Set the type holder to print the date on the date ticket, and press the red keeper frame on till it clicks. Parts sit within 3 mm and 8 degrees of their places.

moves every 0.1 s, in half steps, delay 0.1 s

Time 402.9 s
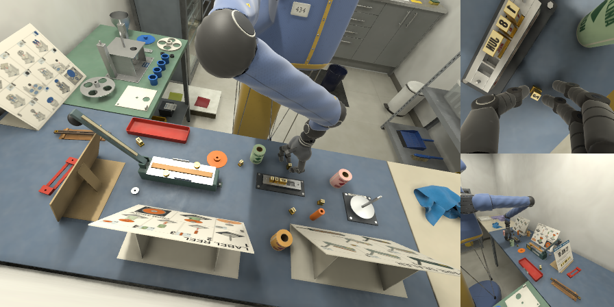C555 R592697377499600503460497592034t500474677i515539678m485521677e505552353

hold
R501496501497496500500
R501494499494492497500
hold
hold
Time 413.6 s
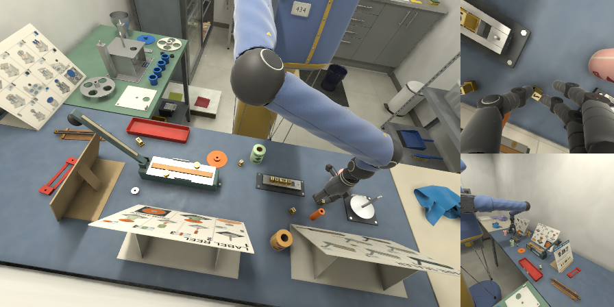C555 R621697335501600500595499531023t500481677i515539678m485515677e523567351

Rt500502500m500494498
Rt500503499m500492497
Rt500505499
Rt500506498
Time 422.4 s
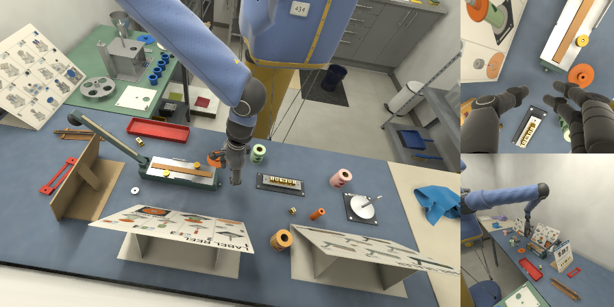C555 R516667344500600499476501597035t500473677i515539678m485522678e437528390

R377466488501510501500e426502581
R374466488500512503500e427522582
R377464488499512501500e431534581
R375466489500512503500e441524576
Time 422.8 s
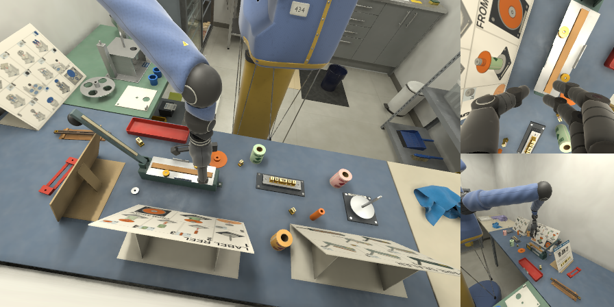C555 R489660341500600500484500599035t500473677i515539678m485522678e420529408

R375466489500512503500e452510571
R375466489500512503500e462512560
R375464489500512503500e466510556
R374466488500512503500e473508549
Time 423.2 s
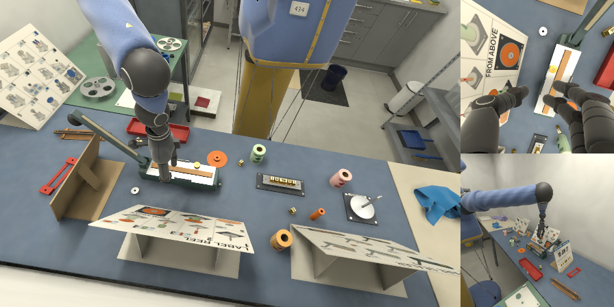C555 R462653338501600500492500600035t500473677i515539678m485522678e409532424

R374466488500512503500e477508544
R374464488499512501500e483508536
R374464488499512501500e487504529
R374464488500512503500
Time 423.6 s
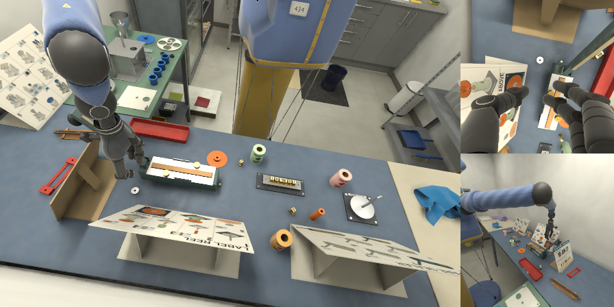C555 R435647336501600500501500600035t500473677i515539678m485522678e403534435

R375464486500510503500
R377464488500510503500
R374464488500512503500e503494497
R374470490500512503500e507492487
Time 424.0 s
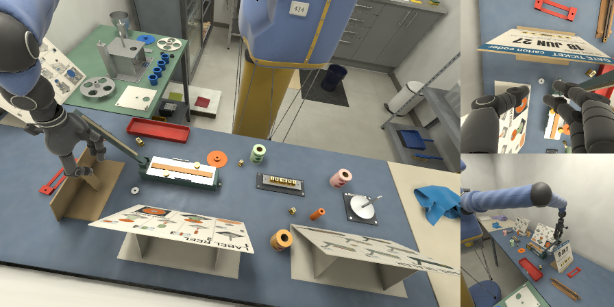C555 R408640333502600500509500600035t500473677i515539678m485522678e401535440

R375480495499510504500e508496480
R386516510499510504500e503510489
R402554528499510504500e497524497
R413582539500510503500
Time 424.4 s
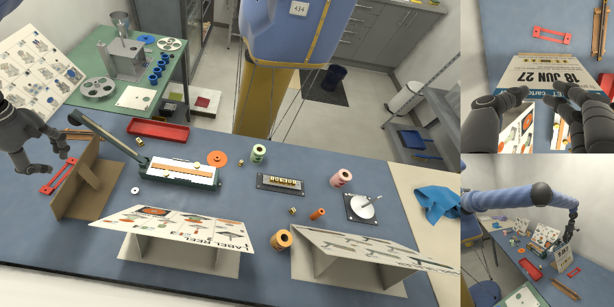C555 R383641333502600500516500599035t500473677i515539678m485522678e401535439

R422592544500510503500
R426598546499510504500
R430596544497508503500
R430594544497508503500
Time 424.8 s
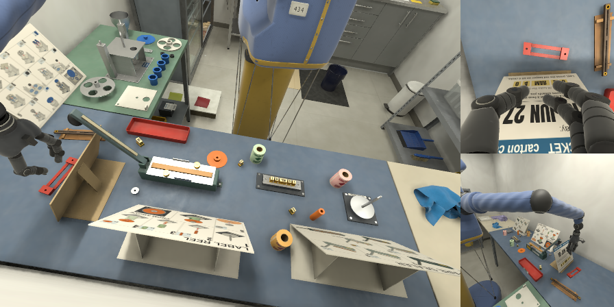C555 R366662342501600501523499597035t500473677i515539678m485522678e399542442

R433592541499508501500e505534480
R440584537499506501500e508532474
R453568527497504503500e508528474
R469552521e508534480
